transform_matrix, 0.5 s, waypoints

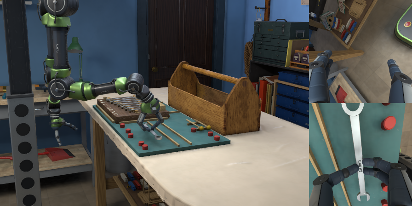R 425 -395 1005, 0 -1 -100, -100 4 0, 6, tips 0 -12 129, 12 12 131, -12 11 131. L 161 451 745, 54 2 -84, -74 -47 -49, 126, tips 0 75 145, 12 -74 147, -12 -74 147. Base. Camera -150 -1919 1528, 35 91 -23, 93 -36 0
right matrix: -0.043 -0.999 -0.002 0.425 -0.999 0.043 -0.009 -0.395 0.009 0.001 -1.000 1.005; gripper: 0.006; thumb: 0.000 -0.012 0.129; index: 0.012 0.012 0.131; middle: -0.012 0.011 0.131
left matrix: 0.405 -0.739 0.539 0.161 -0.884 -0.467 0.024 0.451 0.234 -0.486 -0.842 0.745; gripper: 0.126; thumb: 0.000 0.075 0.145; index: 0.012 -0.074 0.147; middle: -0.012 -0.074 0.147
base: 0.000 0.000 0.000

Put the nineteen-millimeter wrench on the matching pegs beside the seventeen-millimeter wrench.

right matrix: 0.456 -0.890 0.005 0.445 -0.890 -0.456 0.001 -0.184 0.002 -0.005 -1.000 1.041; gripper: 0.000; thumb: 0.000 -0.003 0.124; index: 0.012 0.005 0.127; middle: -0.012 0.005 0.128
left matrix: 0.404 -0.739 0.539 0.161 -0.884 -0.468 0.022 0.451 0.236 -0.486 -0.842 0.745
